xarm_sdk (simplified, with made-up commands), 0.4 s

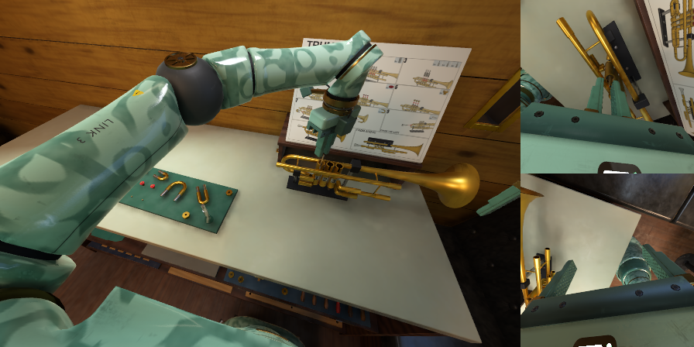R 360 -361 240, -1 0 -100, -87 -50 1, 110. L 545 -46 205, -1 1 -100, 71 -70 -1, 13. Base. Head 15 48. Camera 146 19 523, 65 17 -74, 26 -97 0
right.set_servo_cartesian([360.4, -361.1, 239.9, 179.4, 0.3, -60.1])
right.set_gripper_position(850)
left.set_servo_cartesian([545.1, -46.5, 205.3, -179.5, -0.1, 45.2])
left.set_gripper_position(104)
base.move(0.0, 0.0, 0.0)
head.move(15.0, 48.1)

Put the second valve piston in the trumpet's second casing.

right.set_servo_cartesian([360.5, -360.1, 240.2, 179.4, 0.3, -60.1])
left.set_servo_cartesian([534.4, 52.6, 211.7, -179.8, -0.2, 49.7])
left.set_gripper_position(143)
base.move(0.0, -0.2, 0.0)
head.move(14.8, 48.1)
